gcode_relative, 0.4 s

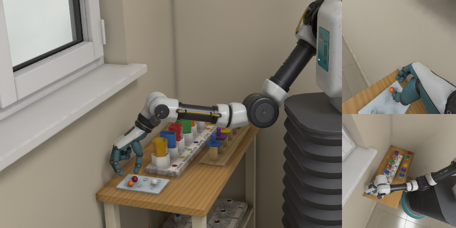R 630 -116 64, 0 14 -99, 100 6 1, 30, tips 15 24 124, 23 70 126, 7 69 125, -10 40 66, -22 39 59. Base. Camera 576 1447 809, -5 -94 -34, -100 7 -5

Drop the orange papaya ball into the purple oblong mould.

G91 G1 X-4.4 Y-0.3 Z-36.5 A0.0 B0.0 C0.0 S30.0
